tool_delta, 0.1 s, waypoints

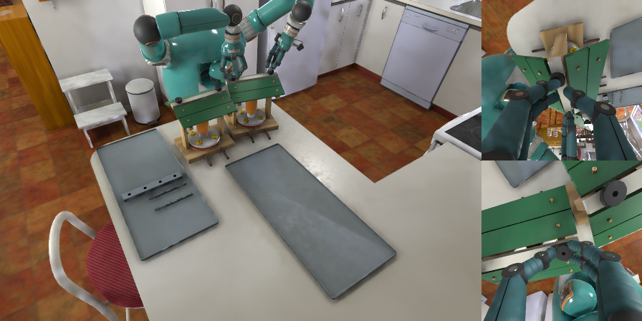R -32 612 1141, 0 100 -1, -99 0 -11, 15, tips 0 -16 144, 12 16 146, -12 17 146. L 124 593 1184, -42 91 -3, 8 0 -100, 4, tips 0 11 146, 12 -10 147, -12 -10 146. Base. Camera 874, 0 69 72, 100 0 0

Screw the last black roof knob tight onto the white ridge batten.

R500500502500500498485t500523488i500482493m500480492 L501500502500501501502t500500499i500496502m500501500 B500500500
